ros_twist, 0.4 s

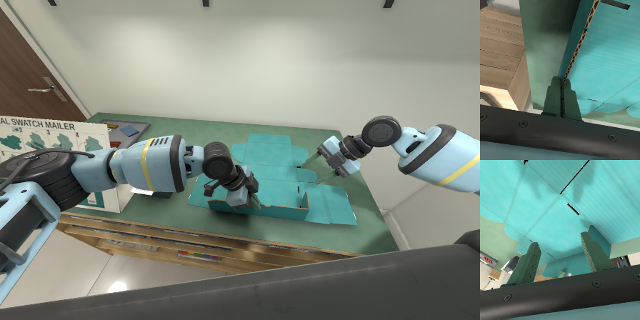R 444 -285 1002, 15 49 -86, -74 -52 -42, 60. L 372 -90 960, -15 -50 -86, 96 -27 -1, 3. Base. Head -7 46. Camera 134 -9 1410, 69 -8 -72, -12 -99 0

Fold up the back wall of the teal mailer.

right_twist: {linear: {x: 0.070, y: -0.199, z: -0.007}, angular: {x: 0.07, y: 0.04, z: 0.73}}
right_gripper: {position: 0.060}
left_twist: {linear: {x: 0.005, y: -0.060, z: 0.022}, angular: {x: -0.15, y: 0.04, z: 0.03}}
left_gripper: {position: 0.000}
cmd_vel: {linear: {x: 0.000, y: 0.000}, angular: {z: 0.000}}
head: {pan: 0.00, tilt: 0.00}
